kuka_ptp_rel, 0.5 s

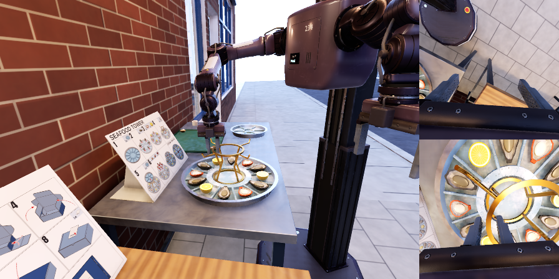R joints 83 26 -109 91 -68 -5 91, 455 -94 135, -3 1 -100, -90 43 3, 26. L joints 26 135 -54 144 -47 9 117, 213 413 277, 0 0 -100, 0 100 0, 110. Torso joints 844. Base. Camera 663 727 482, -22 -92 -33, -97 25 -5

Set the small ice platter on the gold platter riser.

R: PTP_REL {A1 0.06, A2 0.34, A3 0.00, A4 0.22, A5 -0.02, A6 -0.01, A7 -0.13}
